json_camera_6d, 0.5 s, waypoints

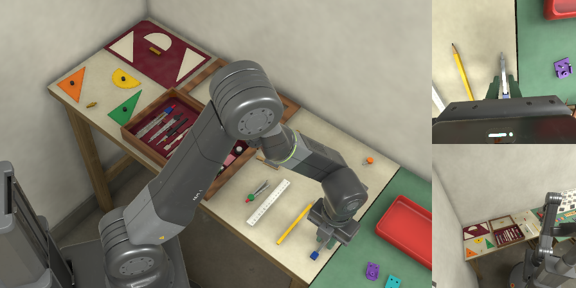R 271 238 1247, -1 61 79, 75 53 -40, 20. Base. Camera 1148, 0 -61 -79
{"arm": {"position": [0.271, 0.238, 1.247], "rotation": [0.660, -0.592, 0.462, 0.751, 0.528, -0.396], "gripper": 0.020}, "base": [0.000, 0.000, 0.000]}

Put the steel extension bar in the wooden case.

{"arm": {"position": [0.270, 0.238, 1.247], "rotation": [0.660, -0.592, 0.462, 0.751, 0.528, -0.396], "gripper": 0.000}, "base": [0.000, -0.001, 0.000]}
